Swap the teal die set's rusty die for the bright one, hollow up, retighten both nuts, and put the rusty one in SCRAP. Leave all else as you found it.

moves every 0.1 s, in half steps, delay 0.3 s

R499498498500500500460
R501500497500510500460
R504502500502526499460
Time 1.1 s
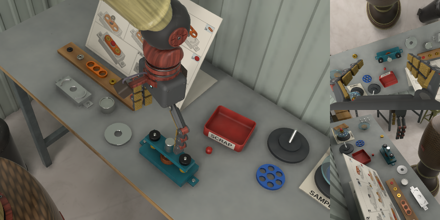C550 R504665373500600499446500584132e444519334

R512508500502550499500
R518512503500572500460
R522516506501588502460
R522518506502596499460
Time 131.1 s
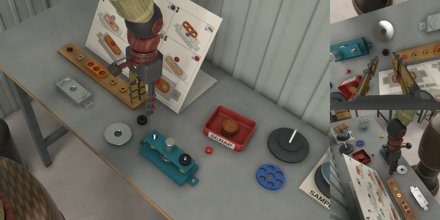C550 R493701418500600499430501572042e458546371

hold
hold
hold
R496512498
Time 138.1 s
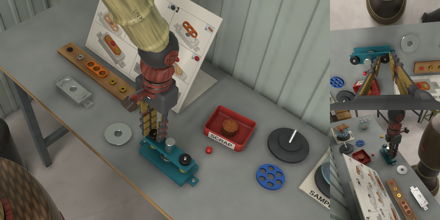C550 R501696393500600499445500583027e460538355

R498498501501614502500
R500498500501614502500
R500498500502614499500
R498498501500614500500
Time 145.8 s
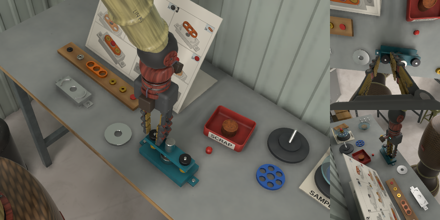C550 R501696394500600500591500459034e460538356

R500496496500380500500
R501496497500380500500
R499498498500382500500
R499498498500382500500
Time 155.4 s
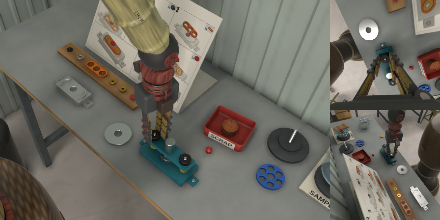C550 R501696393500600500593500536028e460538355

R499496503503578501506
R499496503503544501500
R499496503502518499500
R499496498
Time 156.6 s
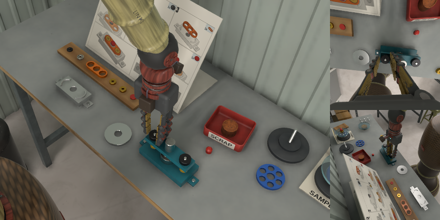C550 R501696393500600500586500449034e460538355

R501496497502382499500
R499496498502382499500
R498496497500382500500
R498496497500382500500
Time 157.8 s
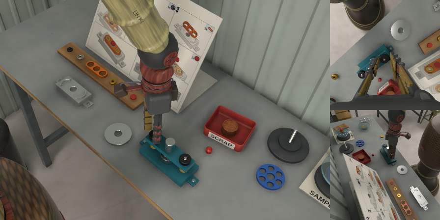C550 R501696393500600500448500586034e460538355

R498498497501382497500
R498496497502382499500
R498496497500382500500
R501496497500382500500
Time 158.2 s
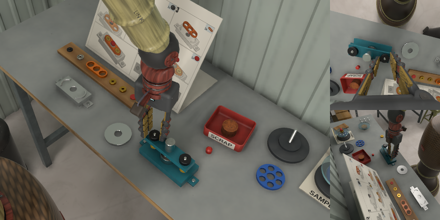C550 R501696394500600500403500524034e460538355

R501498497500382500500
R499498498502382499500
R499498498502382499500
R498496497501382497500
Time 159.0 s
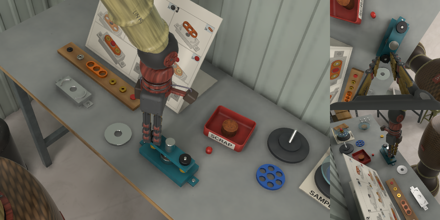C550 R501696393500600500497500400034e460538355

R498498497500476500500
hold
hold
R499496498503500501500
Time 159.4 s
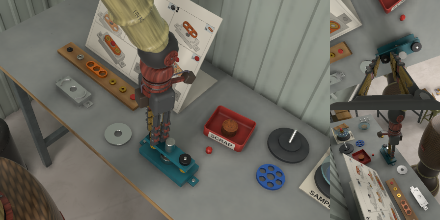C550 R501696393500600499547500412034e460538355

hold
hold
R498496501500500500500
hold
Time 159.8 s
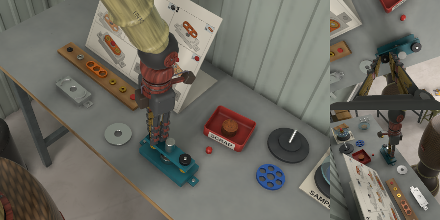C550 R501696393500600500547500412028e460538355

hold
R498496501500550500500
R498496501500598500500
R498496501500616500500
R498496501500618500500
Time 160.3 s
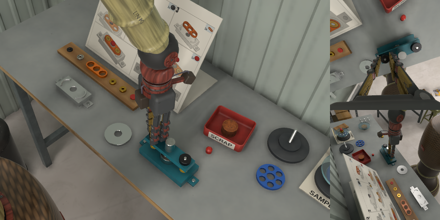C550 R501696393500600500543500410027e460538355

R498496501500618500500
R498496501501618502500
R498496501501618502500
R498496501501618502500
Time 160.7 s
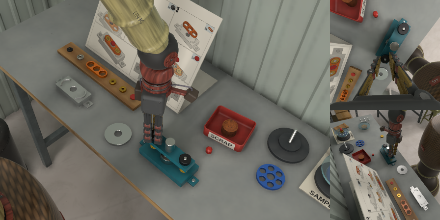C550 R501696393500600500451500413027e460538355

R498496501501618502500
R498496501501618502500
R498496501501618502500
R498496501501618502500
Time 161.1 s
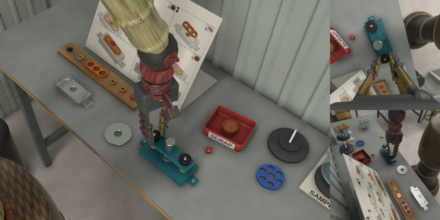C550 R501696393500600500402500482027e460538355

R499496503501618502500
R499496503501618502500
R499496503503618501500
R499496503502618499500
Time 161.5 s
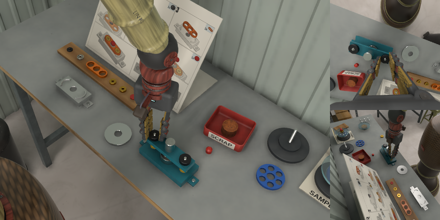C550 R501696393500600499417500555027e460538355

R499496503502618499500
R499496503502620499500
R499496503502620499500
R501496502503618501500
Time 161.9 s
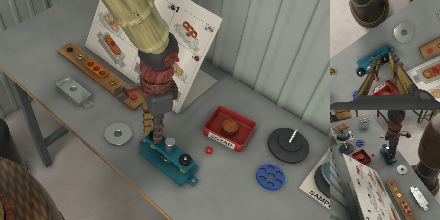C550 R501696393500600499500501600027e460538356

R500496500503618501500
R500496500500616500500
R500496500500608500500
R500496500500598500500
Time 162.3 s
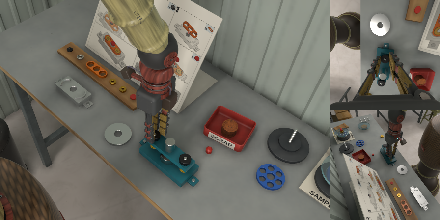C550 R501696393499600500577500563027e460538355

R500496500502588499500
R500496500502578499500
R500496500500570500500
R500496500500560500500
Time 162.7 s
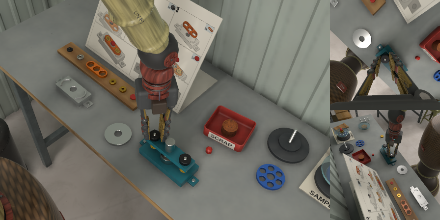C550 R501696393500600500600500503027e460538356

R500496500502538499500
hold
hold
R499496498501502502510
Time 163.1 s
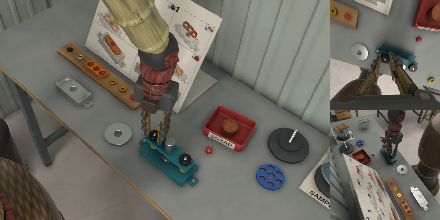C550 R501696393500600500590500457028e460538356

R499496498501502502507
R499496498500502500500
hold
R499496498
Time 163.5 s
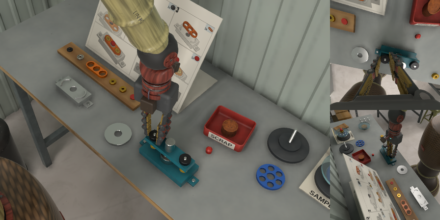C550 R501696393500600500590500455027e460538355

hold
R501492497
R501472497
R498446497502500499540
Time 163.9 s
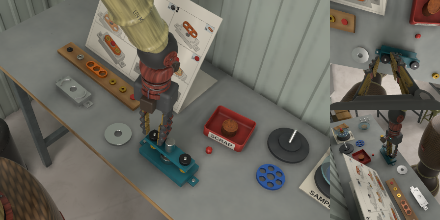C550 R501696394500600500589500455035e460538356

R490418490500500500540
R478402478501500502540
R461408465501500502540
R446426450498500501540
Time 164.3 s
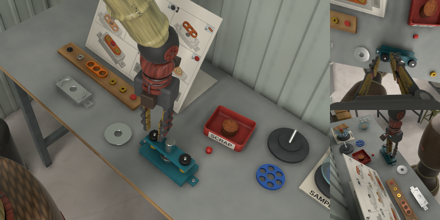C550 R501686393500600500589500455035e454532350

R447452452498500501540
R460472463498500501540
R479490480499500503540
R493496492
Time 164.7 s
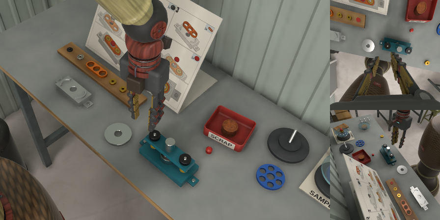C550 R492671385500600501589500454046e440522337

hold
hold
hold
hold
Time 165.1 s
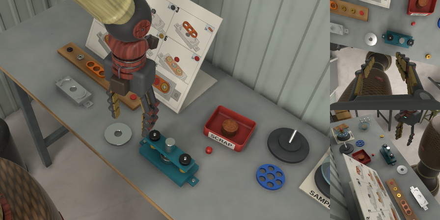C550 R488669382499600501589501454081e438521335

hold
hold
R501498497
hold
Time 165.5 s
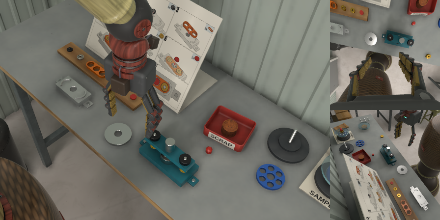C550 R488669382499600500589501454090e437521335

hold
hold
hold
hold
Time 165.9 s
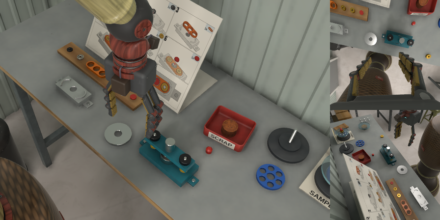C550 R488669382499600500589501454090e438521335

hold
hold
hold
hold
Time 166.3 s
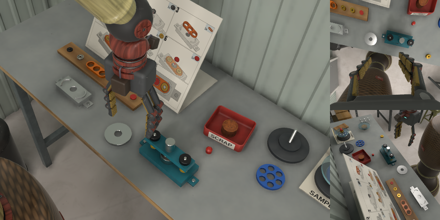C550 R488669382499600500589501454090e438521335

hold
hold
hold
hold
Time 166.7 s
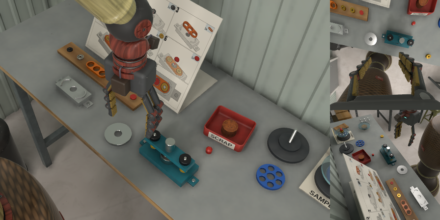C550 R488669382499600500589501454090e438521335

done
